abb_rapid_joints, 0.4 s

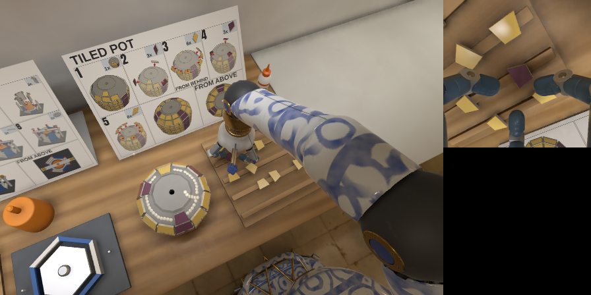R joints -14 41 -10 88 7 52 -25, 579 58 53, 0 -2 -100, 90 44 0, 39, tips 0 -28 132, 24 13 133, -24 14 133. Torso joints 484. Base. Camera 357 241 713, 34 -22 -91, -44 -90 5
MoveAbsJ [-13.8,40.9,-10.2,88.0,7.4,51.8,-24.8], vmax, fine, tool0;
g_MoveTo 39.0;
Set_thumb [0.0,-27.7,132.4];
Set_index [23.6,13.4,133.0];
Set_middle [-24.2,13.5,132.9];
Set_torso [484.0];
Set_base [0.0,0.0,0.0];

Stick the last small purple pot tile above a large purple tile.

MoveAbsJ [-13.6,42.9,-9.8,88.6,7.6,49.0,-24.9], vmax, fine, tool0;
g_MoveTo 39.1;
Set_index [24.0,13.1,132.9];
Set_middle [-24.3,13.6,132.8];
Set_base [0.0,-0.2,0.0];
